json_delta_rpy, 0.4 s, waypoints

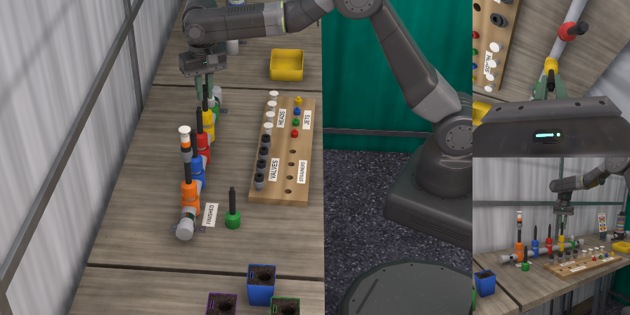R 642 230 150, 0 0 -100, 56 83 0, 14. Base. Camera -189 1369 1063, 43 -66 -62, -84 -53 -1

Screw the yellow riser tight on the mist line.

{"arm": {"position": {"x": -0.2, "y": -0.9, "z": -1.0}, "rotation": {"roll": 0.0, "pitch": 0.0, "yaw": -51.9}, "grip": 0.07}}
